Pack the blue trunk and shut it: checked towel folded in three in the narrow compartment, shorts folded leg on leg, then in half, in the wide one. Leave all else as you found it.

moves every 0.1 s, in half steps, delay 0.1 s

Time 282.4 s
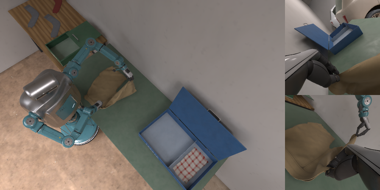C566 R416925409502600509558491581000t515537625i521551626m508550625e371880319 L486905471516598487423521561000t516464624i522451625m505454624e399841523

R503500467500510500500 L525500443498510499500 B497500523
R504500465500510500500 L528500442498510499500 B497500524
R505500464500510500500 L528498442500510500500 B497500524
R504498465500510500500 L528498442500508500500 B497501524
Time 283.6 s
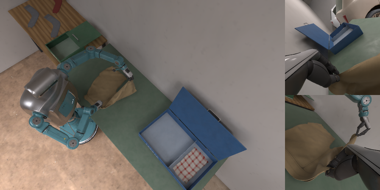C566 R416925410502600509558491581000t515537625i521551626m508550625e380880316 L486905472516598487423521560000t516464624i522451625m505454624e395869521

R503500467500508500500 L525500443500510500500 B497500523
R503500467500508500500 L526500445500510500500 B497500523
R503500467500510500500 L523500446500510500500 B498500522
R504500470500510500500 L523498446499508497500 B498501521
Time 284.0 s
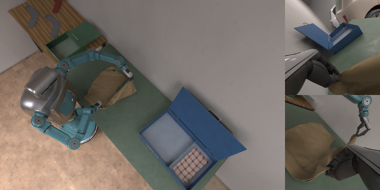C566 R416925410502600509557491581000t515537625i521551626m508550625e382880315 L486905472516598487423520561000t516464624i522451625m505454624e395872518

R506500471500508500500 L523500449501508498500 B498501521
R506498471500508500500 L522500451500508500500 B497500520
R503498472500508500500 L521498452500508500500 B497500520
R503500472500508500500 L521498452500508500500 B498500519
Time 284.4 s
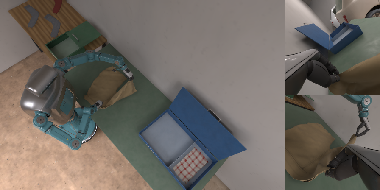C566 R416925410502600509557491581000t515537625i521551626m508550625e384880314 L486905472516598487423521560000t516464624i522451625m505454624e394873515

R504500474499506502500 L519500456500508500500 B498500518
R505502475499506502500 L517502459500506500500 B498500517
R503500476500508500500 L516498461500506500500 B498500516
R501500479500506500500 L517498464500506500500 B498500515
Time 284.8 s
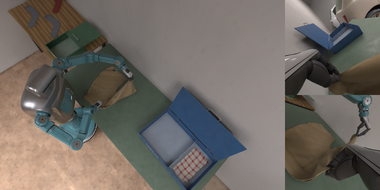C566 R416925410502600509557491581000t515537625i521551626m508550625e386880314 L486905472516598487423520560000t516464624i522451625m505454624e393873512

R502500480500506500500 L516500465498506499500 B498500513
R504500481500506500500 L514500469500504500500 B499500512
R501498482 L513498470500504500500 B499500512
R503500483500504500500 L514498473501504498500 B499500511
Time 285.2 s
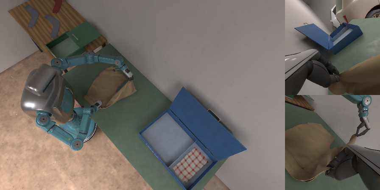C566 R416925410502600509557491582000t515537625i521551626m508550625e387880314 L486905472516598487423521560000t516464624i522451625m505454624e392872509

R501500487500504500500 L511500478500504500500 B499500510
R500500488500504500500 L510500480500504500500 B499500508
R502500489 L507500484 B499500507
R502500492500502500500 L506500485500502500500 B499500506
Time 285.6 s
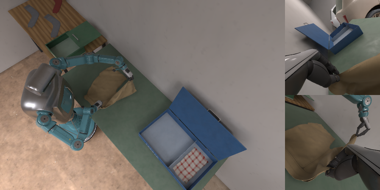C566 R416925410502600509557491582000t515537625i521551626m508550625e388880313 L486905472516598487423521560000t516464624i522451625m505454624e392872507

R501500494 L504500489500502500500 B499500505
R500500496 L502500492
R499498497500502500500 L503500495 B500500502
hold
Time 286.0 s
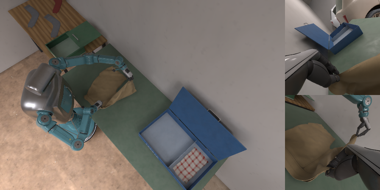C566 R416925410502600510557491582000t515537625i521551626m508550625e388880313 L486905472516598487423521560000t516464624i522451625m505454624e392871506

R501500498
hold
hold
hold
L500500500
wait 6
R492492505500498500500 L493488508498500499500
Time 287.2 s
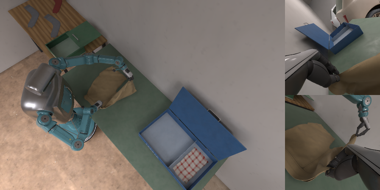C566 R416925410502600510557491581000t515537625i521551626m508550625e388880313 L486905472516598487423521560000t516464624i522451625m505454624e392871506

R487484511498494499500 L485474514498500496500
R478474517497490498500 L474462524496502495500
R473470521496488500500 L467456532496502495500
R469470525496484500500 L462456536494502494500
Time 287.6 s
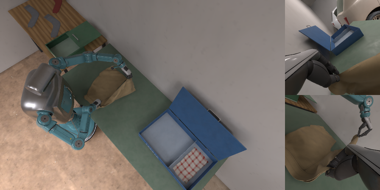C566 R412921413502600508552492585000t515537625i521551626m508550625e391878316 L482898476519597485424525560000t515464624i522452625m505454624e387871514

R469474525496482500500 L459464538494502494500
R466482529496480500500 L456476543494502494500
R466490529496478500500 L454488547494502494500
R469500528496474500500 L454504547493504491500
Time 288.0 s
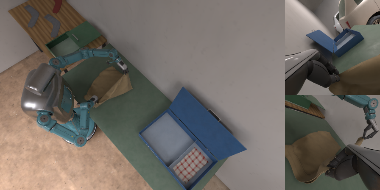C566 R405917419502600505539495592000t515537625i521551626m508550625e395876321 L472892485524595481426531560000t515464624i522452625m505454624e377872524

R472510528495472501500 L455518545495504492500
R473518526496474502500 L458530543494502494500
R477522523496474502500 L461536542493502496500
R476524521496474502500 L462540540496502495500
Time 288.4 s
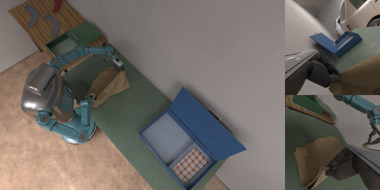C566 R399920424500600502520498598000t515537625i521551626m508550625e397876327 L464898495528593476429537560000t515464624i522452625m505454624e365876531

R479524520497474501500 L463542539496502495500
R479526520497474501500 L461542538496502495500
R478524522500474500500 L461542538496504495500
R477524519500476500500 L463542539
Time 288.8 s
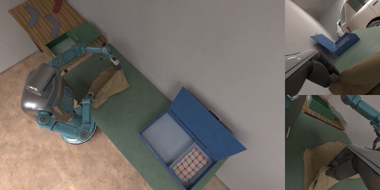C566 R395925429500600500501500600000t515537625i521551626m508550625e399877333 L456907503531591473432541560000t515464624i522452625m505454624e355879535

R477524519499476502500 L463542539497502498500e461504511
R479524520499476502500 L464542537496502495500
R479524520500478500500e504502528 L464544537496502495500
R480526518500478500500 L464548537497502498500
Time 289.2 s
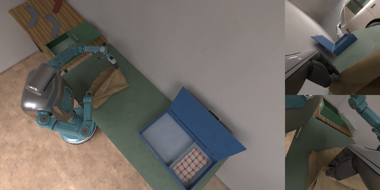C566 R390931433499600500484500599000t515538625i521551626m508550625e399878338 L448916511534589470434545560000t515464624i522452625m505454624e347881537

R481526517500478500500 L465548535497502498500
R480526518500478500500 L466548533498502496500
R480526518500480500500 L466548533498502496500
R482526515500482500500 L468546530497502498500
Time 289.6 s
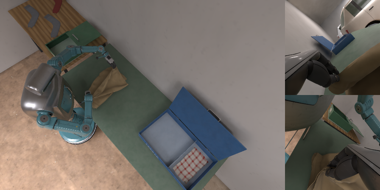C566 R386936437500600499468500595000t515538625i521551626m508550625e399880344 L441926518535588467436548560000t515464624i522452625m505454624e342885536

R483524513500482500500 L473542526497500498500
R489520510502486501500 L479534520
R493512508502492501500 L485526514
R496506502500496500500 L493512508
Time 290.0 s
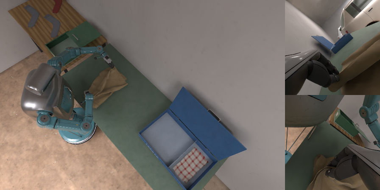C566 R383940439499600500459500591000t515538625i521551626m508550625e398882348 L436933523536587466436550559000t515464624i522452625m505454624e340888534

R497502501
hold
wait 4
L499502502
R495504504498496496500 L494508506499500497500
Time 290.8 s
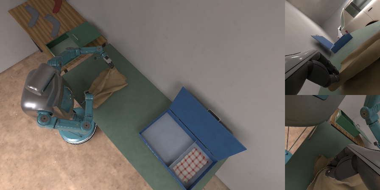C566 R383941439500600500458500591000t515538625i521551626m508550625e398882348 L436934523536587466436549559000t515464624i522452625m505454624e340889534

R490508508492490493500 L487516513
R484514511488484493500 L481526521497500498500
R480516514486482492500 L476532525
R479518516486482489500 L475536527498500496500
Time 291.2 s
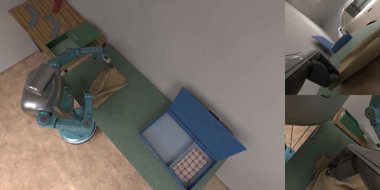C566 R381943441504600494451507587000t515538625i521551626m508550625e399881356 L433938526538586465437552558000t515464624i522452625m505454624e340891532

R479518516484480488500e493502554 L473536526
R479518516485482491500e485514549 L475534527498500499500
R480516514486484492500e480520542 L477532523498500499500
R485512510490486494500e482518531 L483524518
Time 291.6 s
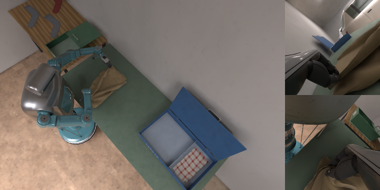C566 R377947444513598484441521578000t515538625i521551626m508550625e396883366 L428945532539584463438554557000t515464624i522452625m505454624e341893530

R490508506493490496500e487514522 L488516512498500499500
R495504504e493508512 L494508506
hold
hold
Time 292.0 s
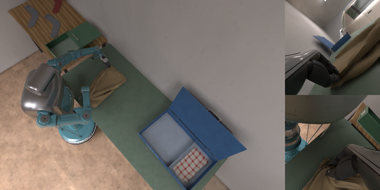C566 R375948445517597481437525573000t515538625i521551626m508550625e394885369 L425948534540584462439555557000t515464624i522452625m505454624e343894530

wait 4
L499498502
R497498501t503529487i498482491m497492495 L499494502505500503500t503473488i497517491m500505496
R496496502t502511495i500499499m497503499e493510500 L499490502508500507500t501489496i499501498m500493500
Rt501492499i500513500m498513500 L499494502506500506500t500507500i500485501m500483501
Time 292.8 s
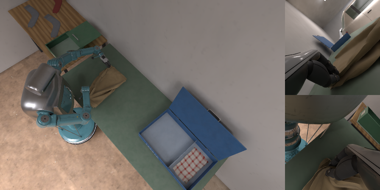C566 R375948445517597481437525573000t515538625i521551626m506550625e394886369 L425948534538585464438552558000t515464624i522452625m504454624e341893531

Rt501486500i499518500m499516501 Lt500512501i500482501m500478502
Rt501483500i499519499m499516500 L500500500t500516501i499481500m500483501
Rt500489500i500511499m499510500 Lt500510500i499489499
Rt500497500i500503500m500504500 Lt500503500i500496500
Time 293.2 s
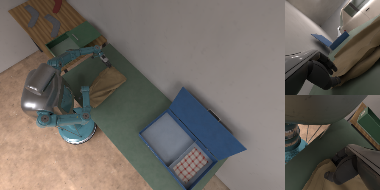C566 R375948446516597481437525573027t515525624i521569625m504567625e394887369 L425947535537587466437550559027t515475624i521433626m504432625e340892531

hold
hold
hold
hold
R496482502502502501500e498508496 L493486508504498505500
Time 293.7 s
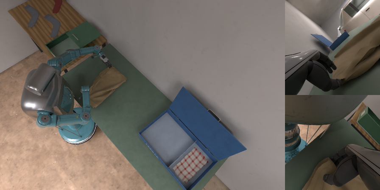C566 R375948445516597481437525573030t516524624i521570626m504570625e394887369 L425947535537587466437550559030t515476624i521431626m504431625e340892531

R494462506503506502500e495512492 L485468514509496512500e463462531
R494442506507514504500e501504487 L479448516515494518500
R497428505508520507500e510488483 L480436509518490520500
R503426502509526508500e521474480 L487432499517488519500
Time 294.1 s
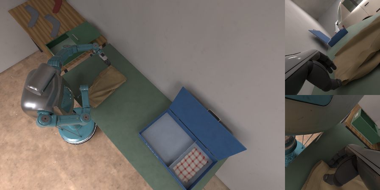C566 R374936447512598484443520580030t516524624i521570626m504570625e394887367 L421938538528593477429536560030t515476624i521431626m504431625e331880540

R511432502509530505500 L491434492515486518500
R521440501510530503500 L491440488513484517500
R523446500508530502500 L493446484510486515500
R529452499507532504500 L492452482507486516500
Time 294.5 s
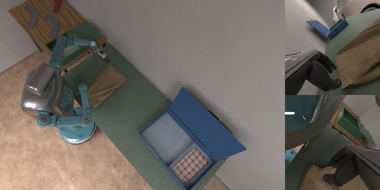C566 R377923447506599488462513591030t516524624i521570626m504570625e398883362 L419925536518598489419521555030t515476624i521431626m504431625e326860546

R532456501507532504500 L490456485506484513500
R538462499506532501500 L489460487507484511500
R538466499506530501500 L487462487506484510500
R541470497506532501500 L488466486504482509500
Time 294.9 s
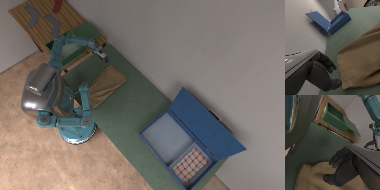C566 R384915447501600492484508598030t516524624i521570626m504570625e399881358 L416916533510599496412511546030t515476624i521431626m504431625e321859546

R544472496504532500500 L488472486504482509500
R546476497504532500500 L489474487502484508500
R549482496504532500500 L488478486503484507500
R551484496504532498500 L486482485501484505500
